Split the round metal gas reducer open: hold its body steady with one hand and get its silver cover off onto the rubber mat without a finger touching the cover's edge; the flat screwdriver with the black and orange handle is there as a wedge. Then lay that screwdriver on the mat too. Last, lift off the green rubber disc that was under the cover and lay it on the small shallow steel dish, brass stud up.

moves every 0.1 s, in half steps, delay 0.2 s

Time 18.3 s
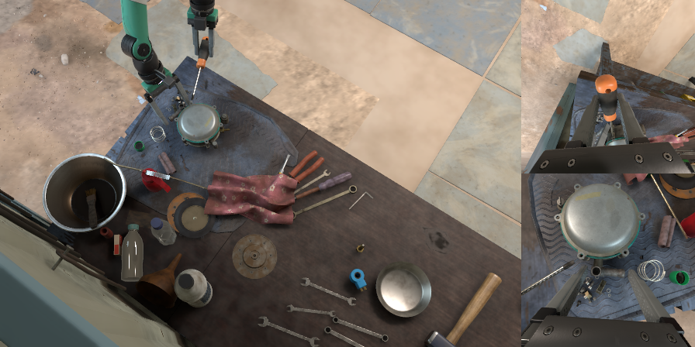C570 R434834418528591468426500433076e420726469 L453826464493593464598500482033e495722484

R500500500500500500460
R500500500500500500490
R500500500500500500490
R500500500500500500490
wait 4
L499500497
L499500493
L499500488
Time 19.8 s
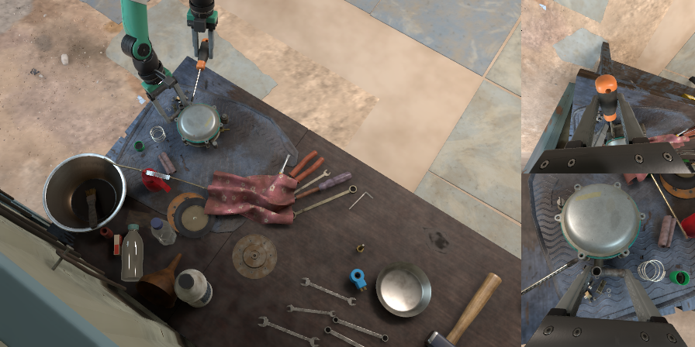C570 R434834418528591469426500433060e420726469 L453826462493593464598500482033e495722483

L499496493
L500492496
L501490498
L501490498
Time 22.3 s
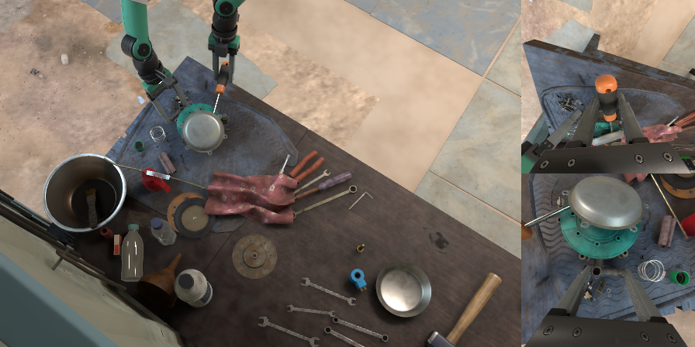C570 R434834418528591469426500433060e420726469 L469824440491593465597501478033e515725480

L535504468
L536508470498502499500
L534514474498504499500
L535520477498506499500
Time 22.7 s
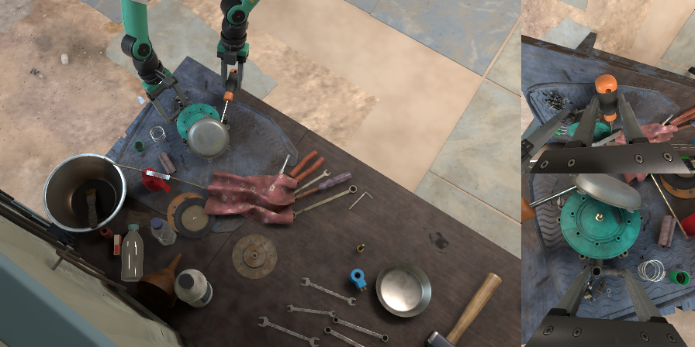C570 R434834418528591469426500433060e420726469 L475825434491593465597501477033e517726481

L534522479498506499500
L534522479498506499500
L533522480498508499500
L536520479500508500500
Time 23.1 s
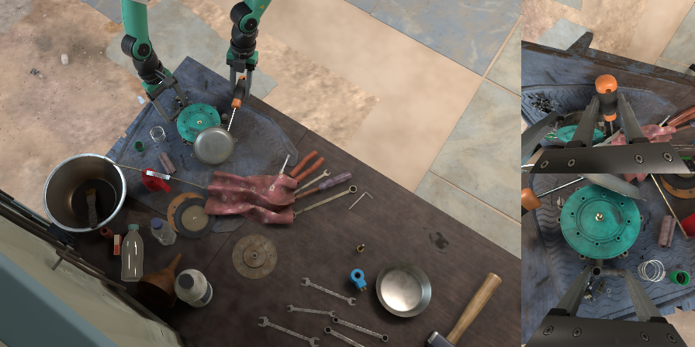C570 R434834418528591469426500433060e420726469 L481828430490593465596500473033e517726480

L538518480500508500500
L541514479500506500500
L541510479498506499500
L541506479498506499500
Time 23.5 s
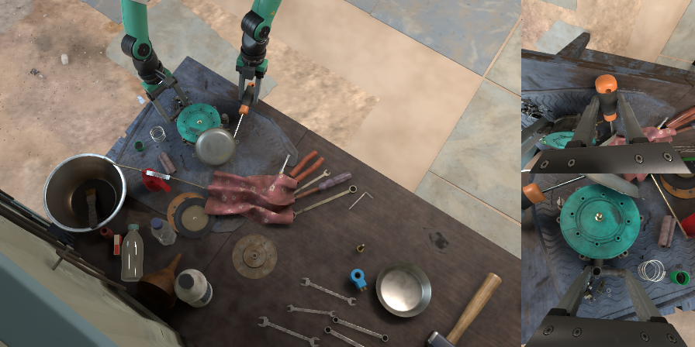C570 R434834418528591469426500433060e420726469 L487832427488593465595500468033e516725478

L542504480498506499500
L544502481500506500500
L545502484501506498500
L545500484501506498500
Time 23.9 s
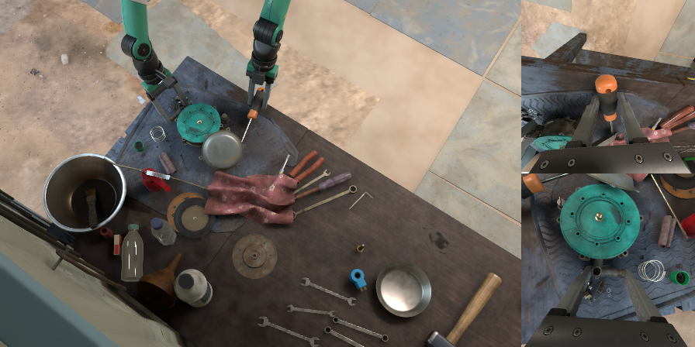C570 R434834418528591469426500433060e420726469 L493833424487593465594500465033e517725477

L544500485499508497500
L546502486500506500500
L545502488501506498500
L545504488504504497500
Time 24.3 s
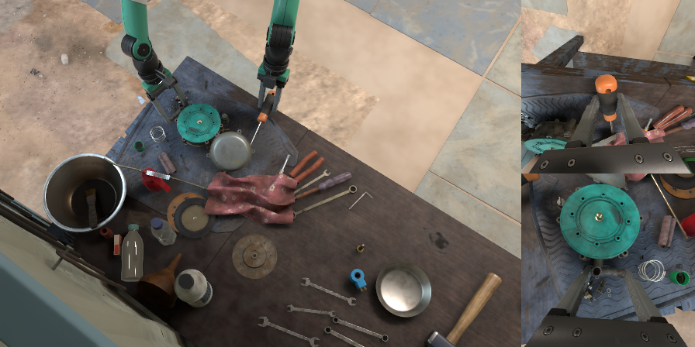C570 R434834418528591469426500433060e420726469 L501833421486593467592500461033e517725476

L544504490509504495500
L545506488511502494500
L543506489514500493500
L544506490512498493500
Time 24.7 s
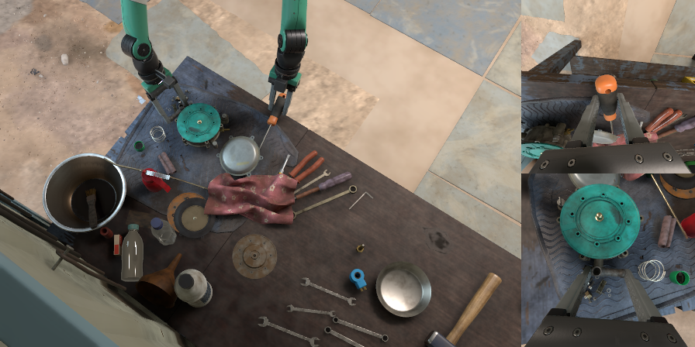C570 R434834418528591469426500433060e420726469 L508834419486594470591500458033e518725473

L545504493509496495500
L551500495504494497500
L551498500503494499500
L538498500
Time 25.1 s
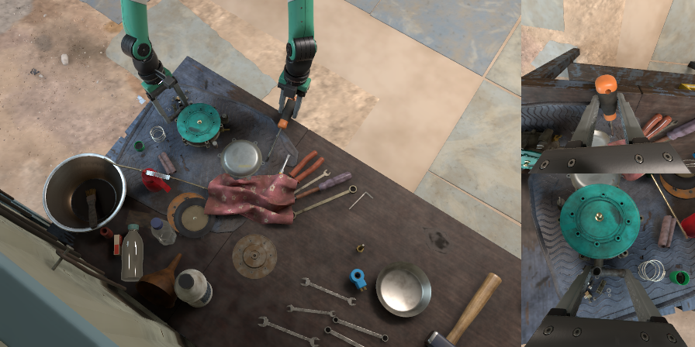C570 R434834418528591469426500433060e420726469 L515835417489596476591500459033e520724466

hold
L507500499
L502500501
hold
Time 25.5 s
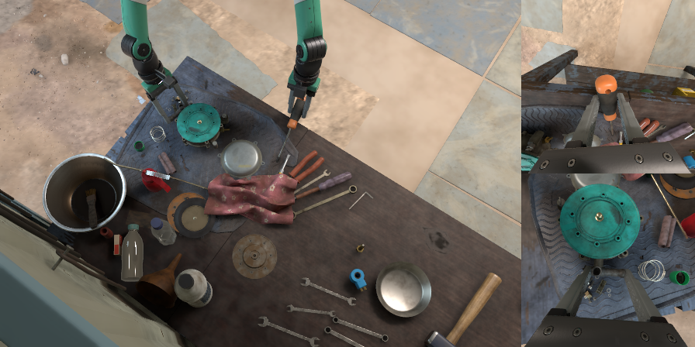C570 R434834418528591469426500433060e420726469 L522834417490597477592500462033e522724465

hold
R500500500500500500520 L493492506496494500500
L486484511492486503500
L473474516488474503500
R499494502 L459470516487462505500
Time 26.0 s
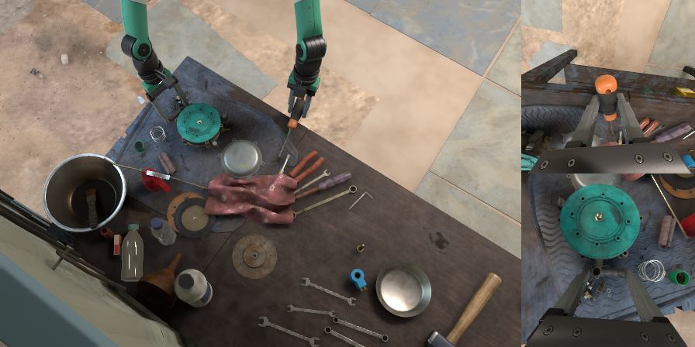C570 R434834418528591468426500433072e420726469 L522834418491597476593500463033e522724466

R491468509 L447472510489452506500
R478440518499498502500 L438478504490444507500
R455416516491482515500 L431482496495438506500
R429408505479464535500 L426486492497436507500
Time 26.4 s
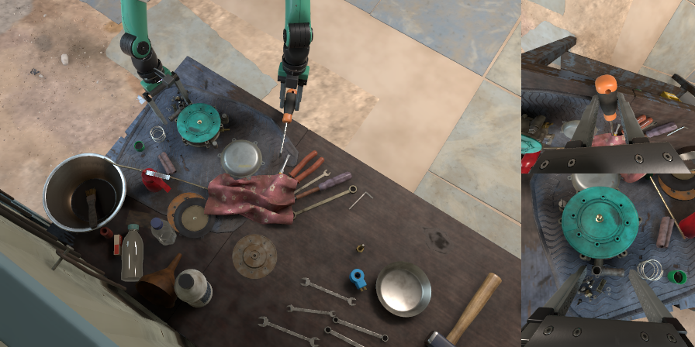C570 R433831418529591468426500433080e420726471 L515829420495595468599500484033e519726480

R407410487470442554500 L425486489498434508500
R393414479466428568500 L425488491499434506500
R383414476469420580500 L425488491499434506500
R379408481476420588500 L423488490499434506500
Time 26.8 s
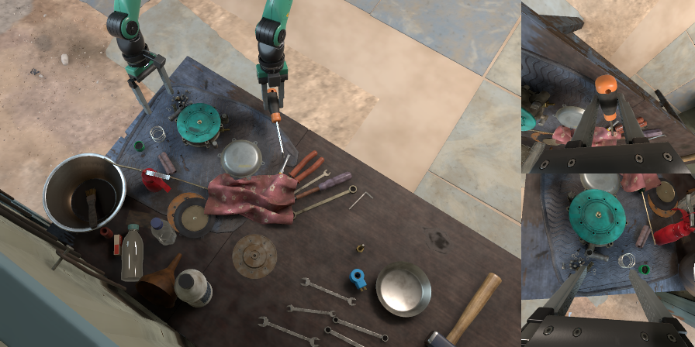C570 R422816419518591463444478420080e425723486 L503827419504594466598503521033e518726480

R374400492485422593500 L424488493501434507500
R374392501494424597500 L426490494501434507500
R374386514504426599500 L435490496502442505500
R378378525514430602500 L449492496500454504500
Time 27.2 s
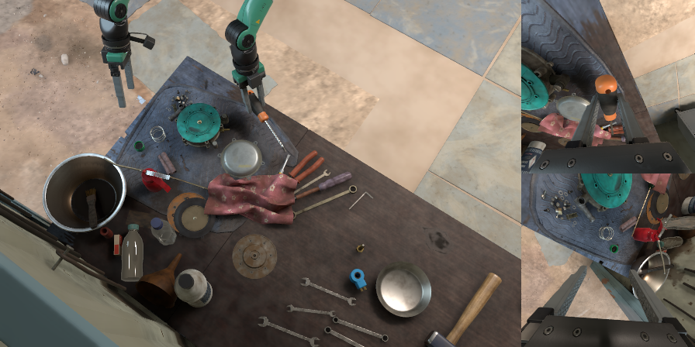C570 R402801416492588453502453412080e432721493 L490825418514594470583506555033e511724471

R383372538524436600500 L468494498501472503500
R391372544532442597500
R421406536526460572500
R455448521
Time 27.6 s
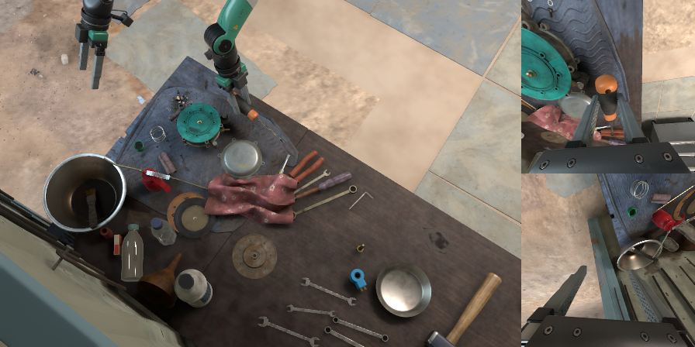C570 R384783419467580450553472420080e441718496 L482824417519595474567507574033e500721462

hold
R495494502502498505500
hold
hold
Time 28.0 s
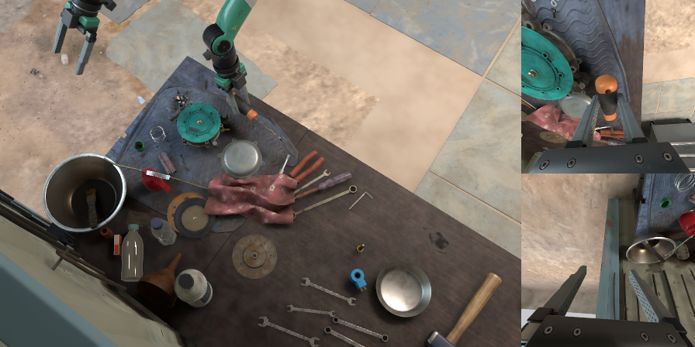C570 R374771423452573452571500429080e446716496 L482824417519595475566507575033e499720462

hold
R500504500 L500504500e498502499
R500516500e497516501 L500516500e498516499
R500534500e497534501 L500534500e497532496
R500552500e498548499 L500550500e491542491
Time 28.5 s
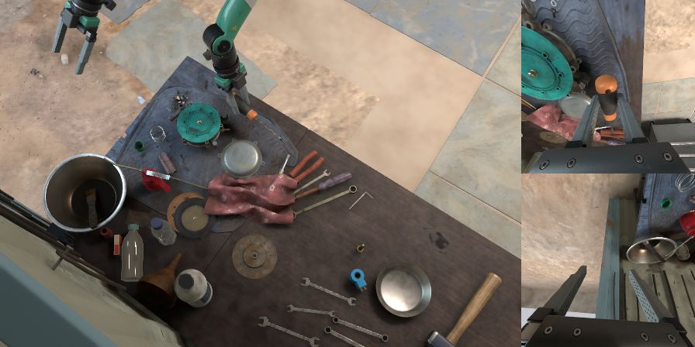C570 R374771423452573452571500429080e446716496 L482824417519595475566507575033e499720462

R500560500e498552499 L500560500e484542486
R500556500e498552499 L501556498e489546490
R500542500e499552502 L500544500e509556509
R500524500e499536502 L500524500e516546514
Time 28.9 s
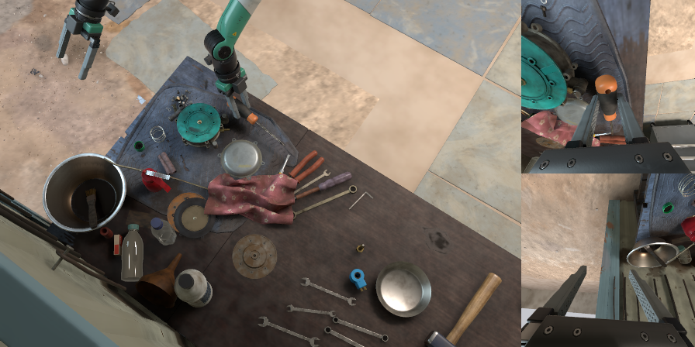C570 R374779423452573452571500429080e446722496 L482831417519595475566507575033e497726460

Le510526511
L500502500
hold
hold
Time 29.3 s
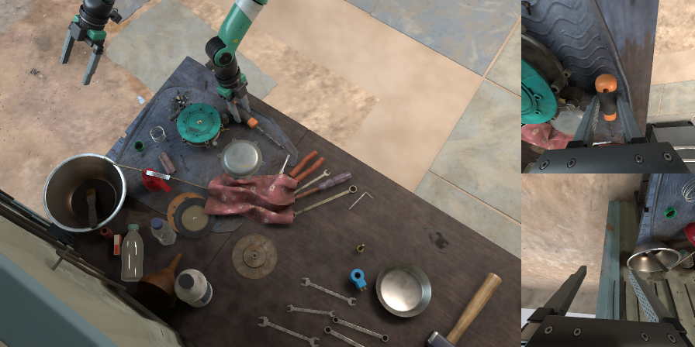C570 R374784423452573452571500429080e446729496 L482837417519595475566507575031e499733462

hold
L498500499500500500513
hold
hold
hold
